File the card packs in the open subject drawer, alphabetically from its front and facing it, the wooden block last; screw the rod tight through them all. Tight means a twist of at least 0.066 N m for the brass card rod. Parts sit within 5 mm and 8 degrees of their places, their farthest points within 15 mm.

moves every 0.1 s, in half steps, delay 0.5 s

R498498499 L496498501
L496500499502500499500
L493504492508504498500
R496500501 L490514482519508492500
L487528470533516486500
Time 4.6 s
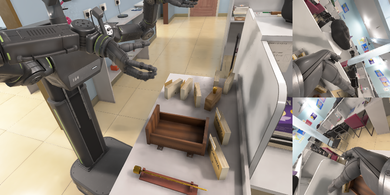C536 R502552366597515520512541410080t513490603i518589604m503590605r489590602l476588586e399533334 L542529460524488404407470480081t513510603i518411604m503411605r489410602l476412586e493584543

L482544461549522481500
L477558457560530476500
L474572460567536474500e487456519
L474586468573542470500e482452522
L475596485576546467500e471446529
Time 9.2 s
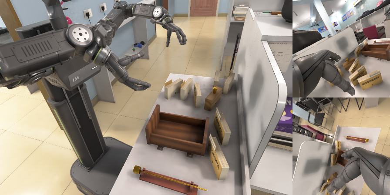C536 R496567376586521546511581442080t513490603i518589604m503590605r489590602l476588586e395543328 L533590486500590457431531565081t513510603i518411604m503410605r489410602l476412586e457557563

R472408462613510494500e438558493
R477404430612522492500e429550498
R483410392613534494500e426548503
R484426363610544497500e423542508
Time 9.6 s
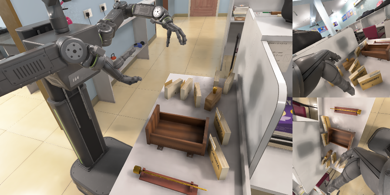C536 R489566386579498562507600494080t513490603i518589604m503590605r489590602l476588586e388553325 L533589486500590457431531565081t513510603i518411604m503410605r489410602l476412586e457557563

R483450336605552502500e422534513
R478478321599560510500
R470508315594564520500
R459538320588564530500
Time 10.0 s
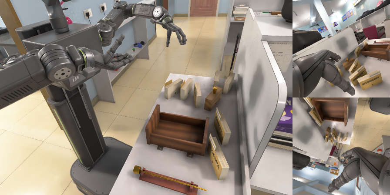C536 R484550382580459544511582556080t513490603i518589604m503590605r489590602l476588586e378563323 L533589486500590457431531565081t513510603i518411604m503410605r489410602l476412586e458556563

R447562334584562538500
R435582357578558544500
R427598386574552551500e434480532 L498498501e499500498
R421604415569542557500e444470535
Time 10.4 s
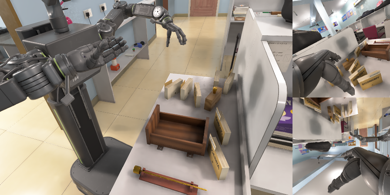C536 R481539354585449489533535588080t513490603i518589604m503590605r489590602l476588586e365569325 L533589486500590457431531565081t513510603i518411604m503410605r489410602l476412586e458556563

R417606445569534557500e448460534
R414602471578528552500
R416598489601530537500
R418590499618536524500
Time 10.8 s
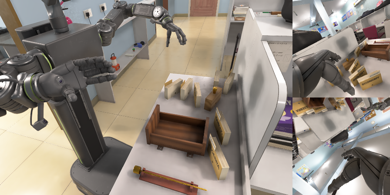C536 R473550323578484439561500579080t513490603i518589604m503590605r489590602l476588586e352569330 L533589486500590457431531565081t513510603i518411604m503410605r489410602l476412586e458556563

R423576508625542513500
R429558513619544509500
R436542517610544505500
R444526516597540503500
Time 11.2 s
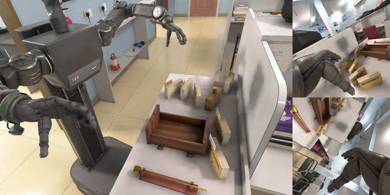C536 R459570311559536428579493561080t513490603i518589604m503590605r489590602l476588586e342563336 L533589486500591458431531565081t513510603i518411604m503410605r489410602l476412586e458557563

R453516516585536500500
R460508514573532499500
R470504511560526499500
R477500507548522498500
